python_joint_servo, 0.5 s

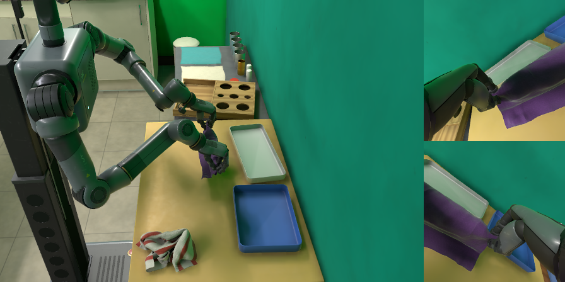R joints 9 13 -39 105 -15 -71 46, 548 -63 129, 12 0 -99, 99 1 12, 0, tips 16 30 123, 23 45 123, 6 42 121, -13 48 121. L joints 21 58 -57 119 3 -68 83, 528 188 130, 11 2 -99, -98 -15 -12, 0, tips 17 -35 123, 24 -50 125, 6 -49 125, -13 -47 121. Torso joints 787. Base. Camera 425 -1170 1077, 7 80 -60, 100 -8 1
right.servo_j([0.153, 0.233, -0.679, 1.833, -0.257, -1.234, 0.802])
right.gripper.move(0.000)
right.move_thumb(0.016, 0.030, 0.123)
right.move_index(0.023, 0.045, 0.123)
right.move_middle(0.006, 0.042, 0.121)
right.move_ring(-0.013, 0.048, 0.121)
left.servo_j([0.363, 1.007, -1.000, 2.074, 0.050, -1.180, 1.441])
left.gripper.move(0.000)
left.move_thumb(0.017, -0.035, 0.123)
left.move_index(0.024, -0.050, 0.125)
left.move_middle(0.006, -0.049, 0.125)
left.move_ring(-0.013, -0.047, 0.121)
torso.move(0.787)
base.move(0.000, 0.000, 0.000)

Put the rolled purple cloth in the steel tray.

right.servo_j([0.517, 0.213, -0.751, 1.403, -0.137, -1.042, 0.936])
right.move_thumb(0.019, 0.049, 0.117)
right.move_index(0.022, 0.037, 0.119)
right.move_middle(0.006, 0.041, 0.121)
right.move_ring(-0.012, 0.048, 0.121)
left.servo_j([0.513, 0.954, -0.971, 1.737, 0.142, -0.928, 1.340])
left.move_thumb(0.020, -0.056, 0.115)
left.move_index(0.023, -0.036, 0.119)
left.move_middle(0.006, -0.042, 0.121)
left.move_ring(-0.012, -0.048, 0.120)
